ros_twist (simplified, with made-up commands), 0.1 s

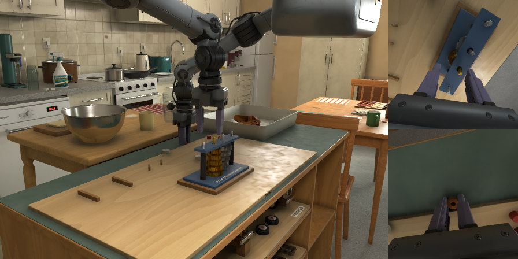R 589 -248 21, 0 0 -100, -2 -100 0, 20. L 302 17 168, 0 -4 -100, -97 -26 1, 48. Base. Camera -235 882 425, 55 -80 -25, -82 -57 1

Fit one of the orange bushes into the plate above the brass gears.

right_twist: {linear: {x: 0.000, y: 0.000, z: 0.000}, angular: {x: 0.00, y: 0.00, z: 0.00}}
right_gripper: {position: 0.010}
left_twist: {linear: {x: 0.042, y: 0.061, z: 0.005}, angular: {x: -0.01, y: 0.01, z: 0.69}}
left_gripper: {position: 0.048}
cmd_vel: {linear: {x: 0.000, y: 0.000}, angular: {z: 0.00}}
